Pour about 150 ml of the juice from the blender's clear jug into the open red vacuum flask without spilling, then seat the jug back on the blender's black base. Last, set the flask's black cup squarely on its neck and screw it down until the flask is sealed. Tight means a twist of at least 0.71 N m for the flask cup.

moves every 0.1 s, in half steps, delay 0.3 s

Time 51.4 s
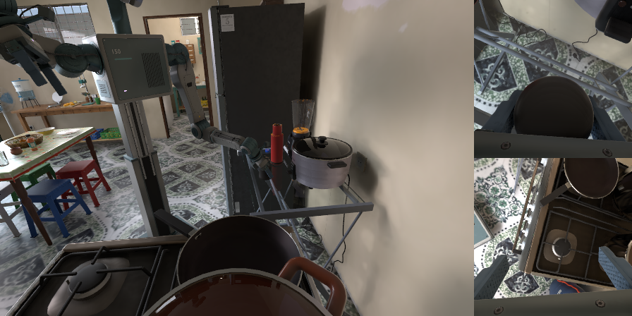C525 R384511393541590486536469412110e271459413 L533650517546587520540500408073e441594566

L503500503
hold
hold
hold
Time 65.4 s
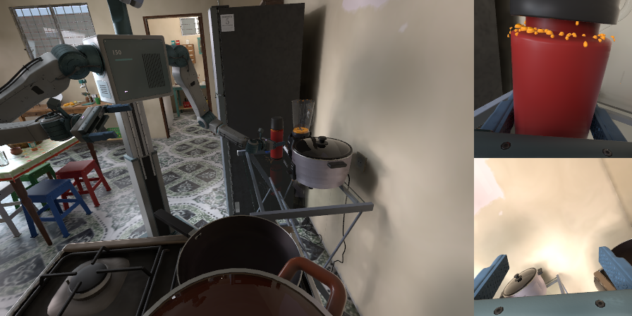C525 R412539408599493485490545411110e268547429 L561626580585509553553501415074e445590600

R458586507529526517500
R467568507522518515500
R475546507515512510500
hold
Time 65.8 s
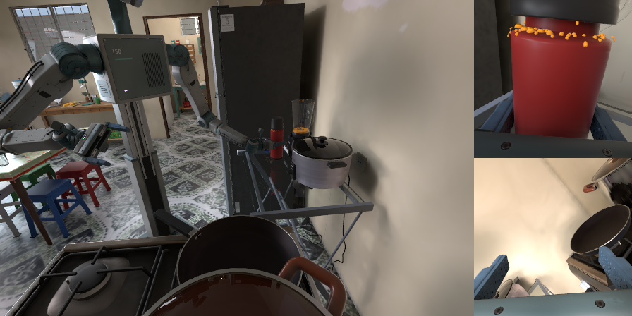C525 R405557405592507461465561429110e266557447 L561626580585509552553500415074e445589600

R490510503
R494502502502502501500
hold
hold
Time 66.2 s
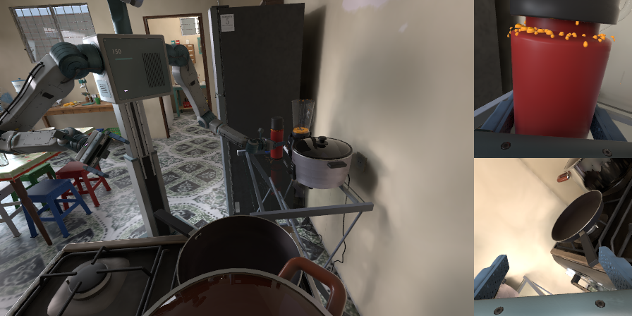C525 R401566406587518454455565439110e265560454 L561626580585509553553500415074e445589600

hold
L486494487500510500500
L474492472501518502500
L459490453502530501500
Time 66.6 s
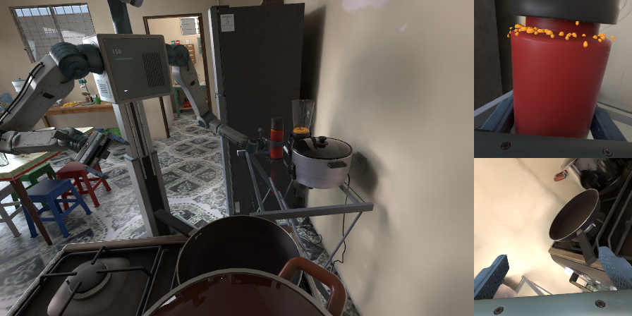C525 R401567406587519454454566440110e265560454 L561626580585509553553500415074e445589600

L449486439501538502500
L435484424501546504500
L425484412500552506500
L414484403500558506500
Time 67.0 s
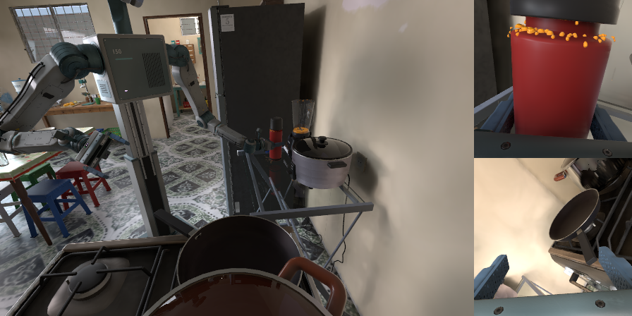C525 R401567406587519454454566440110e265560454 L559626577587510548548501412074e442589602

L409484398498562507500
L407486396496562507500
L404488395494562508500
L402492393492562510500
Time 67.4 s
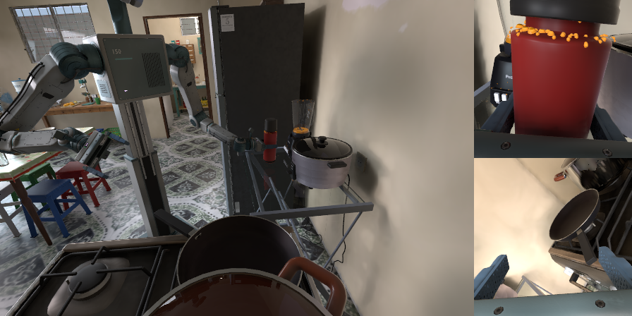C525 R401567406587519454454566440110e265560454 L548624563597512521521502402074e430589608

L402496393490564511500
L400500394491564513500
L398506396489562513500
L397512399490562515500
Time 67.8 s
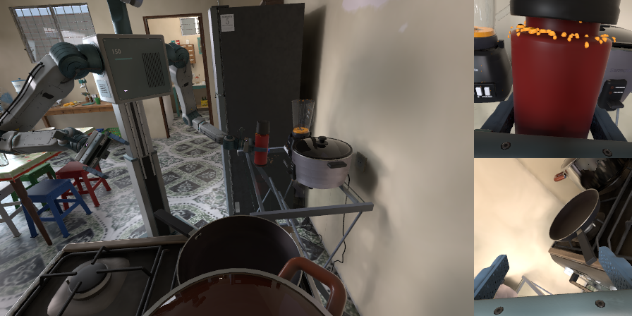C525 R401567406587519454454566440110e265560454 L533623547598517488488500401074e417587613

L396516401490562515500
L394524404490562517500
L395530406488562518500
L394536410489560520500
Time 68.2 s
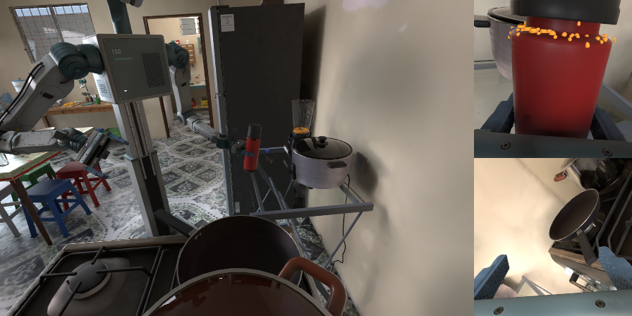C525 R401567406587519454454566440110e265560454 L518624530587522456457493410074e409586615

L394540412491560519500
L395548416492562519500
L394556418492562519500
L395566422494562518500
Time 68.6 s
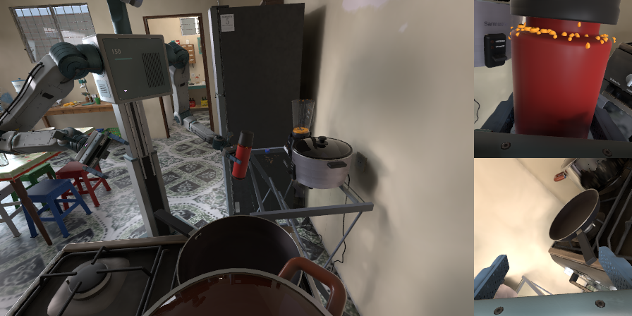C525 R400567406587519454454566440110e265560454 L502629515566526429431483430074e404586614

R499500502502500499500 L398574426496562516500
R498512509510506499500 L398580427500562515500
R498530515520514499500 L401586429503564512500
R497556530535522501500 L401592431506564509500
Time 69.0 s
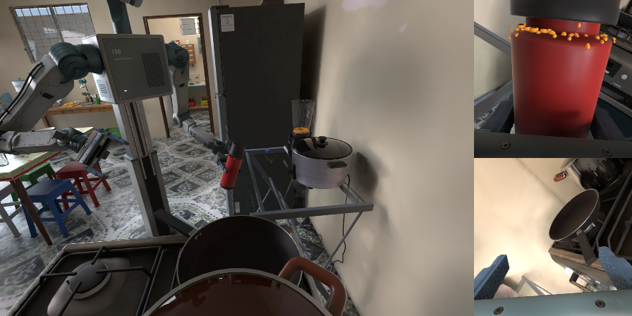C525 R400567406587519454454566440110e265560454 L486637502537528411414473456074e404588608

R501580543549528504500 L404596434508564506500
R507604558557526512500 L410598439509562502500
R514622571561520521500 L412596440510562497500
R524634583561508527500 L415592444511562493500
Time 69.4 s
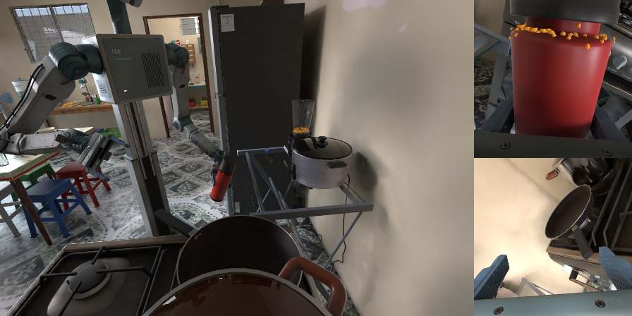C525 R400570407585522451452569447110e268566463 L472649491508530405407468482074e408593596

R529642587559496534500 L418586447512560489500
R535644592553484538500 L421580452513560486500
R537644594549474539500 L425574458512560482500
R538642596547466537500 L428564463509560479500
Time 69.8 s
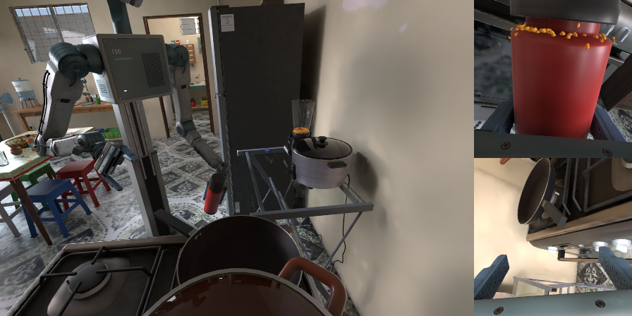C525 R402589417574546451439577480110e284580488 L456667480473535410406469516074e415596579

R539640595545458536500 L434556470508560477500
R539638595545452536500 L440548475507558478500
R541634593544446534500 L445542481504556476500
R539628587543444530500 L453534486503550479500
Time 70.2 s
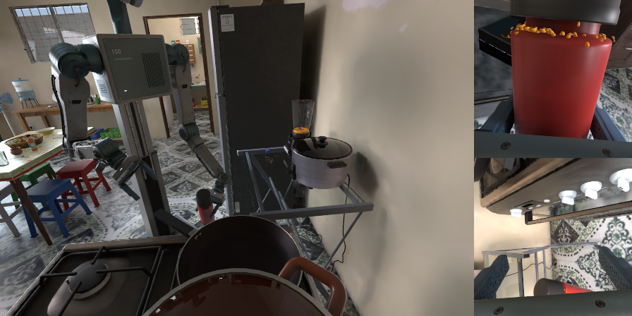C525 R408613431566571474426567493110e302588501 L444680473450544426414475544074e423596562

R538620581542446526500 L461528492501546479500
R532600568537452521500 L469520494500538484500
R526578553531462515500 L477514498500530485500
R515548535519474509500 L485506498500520492500
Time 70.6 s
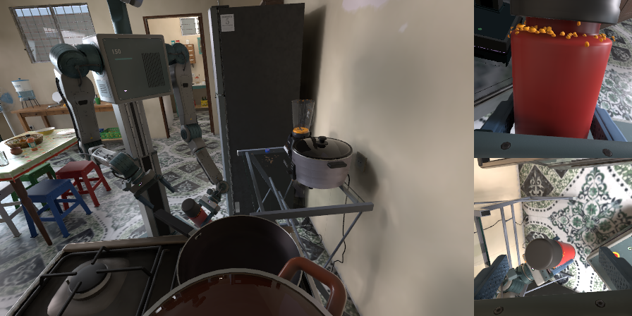C525 R414635445553584510417554486110e318593501 L435688470436553445428484568074e429594548

hold
hold
L499496502
hold
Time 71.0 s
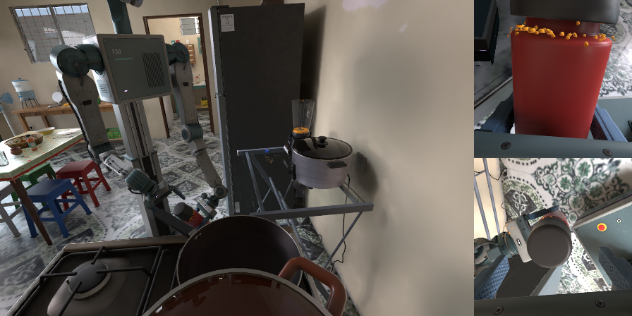C525 R419649454539585536416549476110e331595496 L431691469431559457441489580074e432591540

hold
hold
hold
R499496502 L501496502
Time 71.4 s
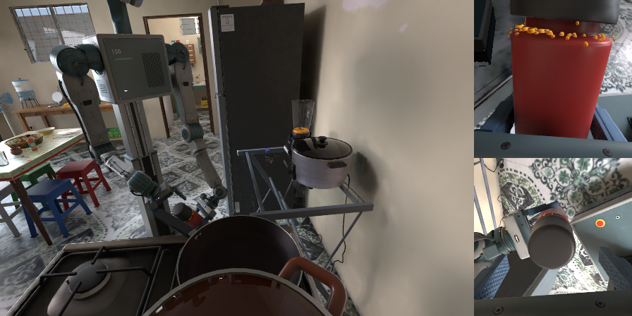C525 R419650455538585538417549474110e332596496 L431691468431559458442490581074e433591539

L501498502
hold
hold
hold
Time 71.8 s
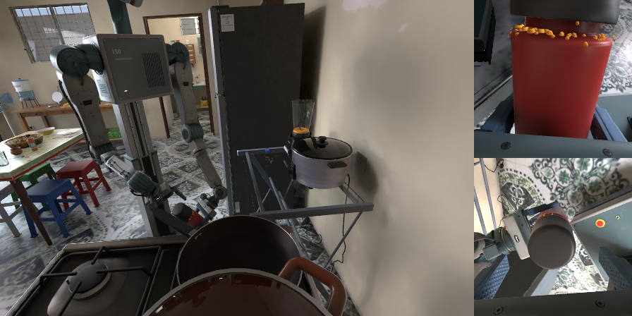C525 R419650455538585538416549474110e332596496 L431692468431559458442489581074e433591539

hold
R503508505
R509520510
R516534514501500502500
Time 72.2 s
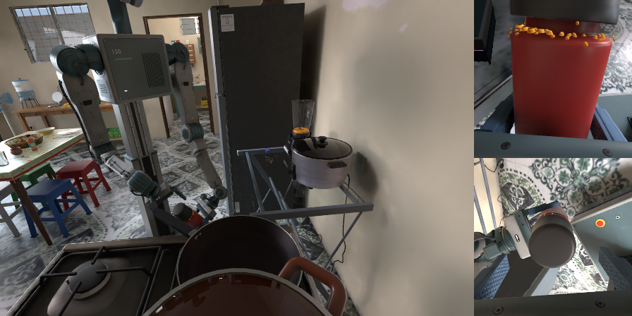C525 R419650455538585538416549474110e332596496 L431692468431559458442489581074e434591539

R521542517
R524548521
R522548521
R522546521
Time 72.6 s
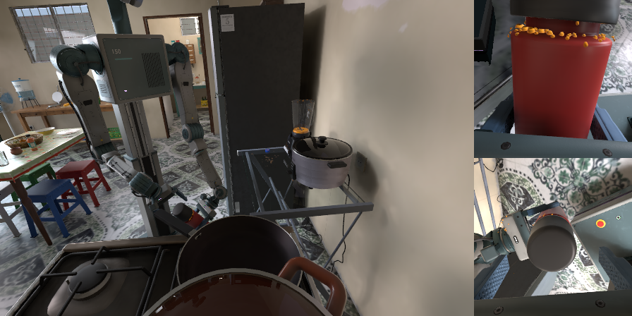C525 R421653456538585538416549475110e334596497 L431692468431559458442489581074e434591539

R518542520
R515536519
R510528516500500500460
R507516511500500500460
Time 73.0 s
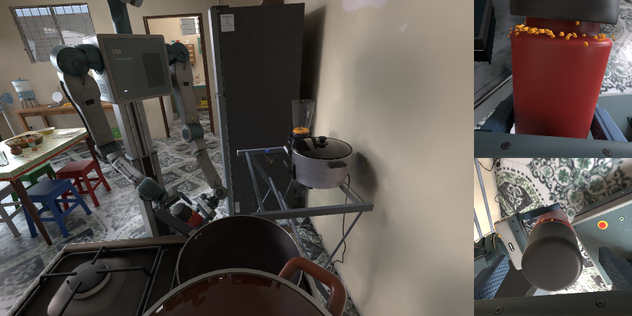C525 R425661459537585538416548475110e338595498 L431692468431559458442489581074e434591539

R503508505500500500460
hold
R499498502500500500460
R499496502500500500460
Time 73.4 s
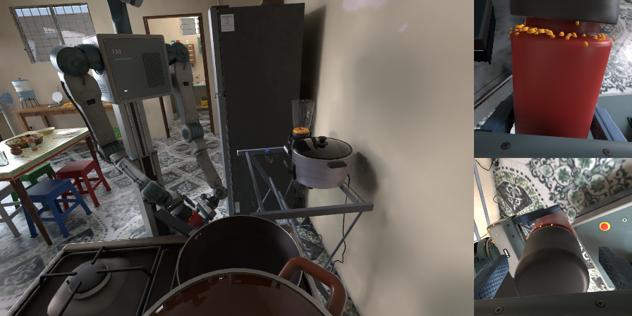C525 R427666462537585538416548475110e341595499 L431692468431559458442489581074e434591539

R499498502500500500490
R499498502500500500490
R499498502500500500490
hold
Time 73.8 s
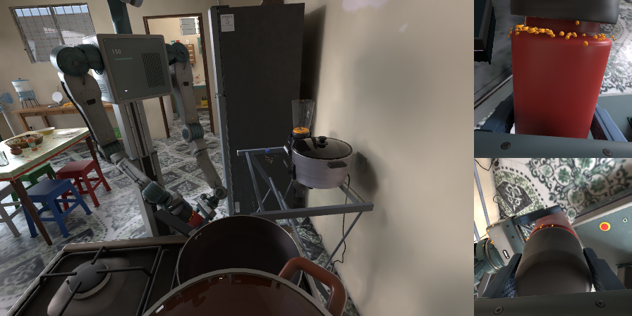C525 R427667462537585538416548475073e341595499 L431692468431559458442489581074e434591539

hold
R499500502
R501502502502506501500
R501502502517538516500
